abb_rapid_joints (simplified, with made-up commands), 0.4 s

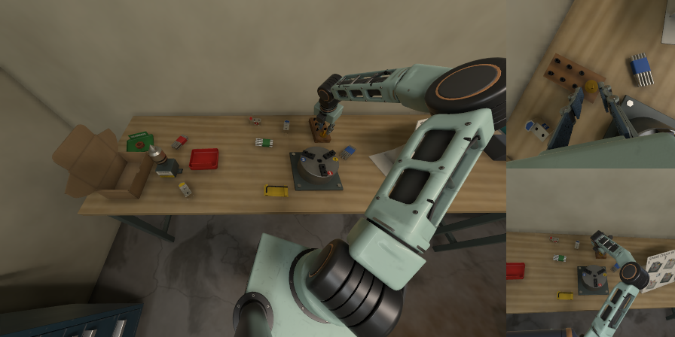R joints 24 57 50 88 -77 54 85, 685 9 931, 36 -21 -91, -50 -87 1, 36. Torso joints 394. Base. Camera -13 156 1517, 52 17 -84, 31 -95 0
MoveAbsJ [24.3,56.8,49.8,87.7,-77.4,53.5,85.0], v10, fine, tool0;
g_MoveTo 36.1;
Set_torso [393.5];
Set_base [0.0,0.0,0.0];

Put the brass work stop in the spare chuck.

MoveAbsJ [23.0,59.9,47.3,85.3,-79.1,51.5,85.3], v80, fine, tool0;
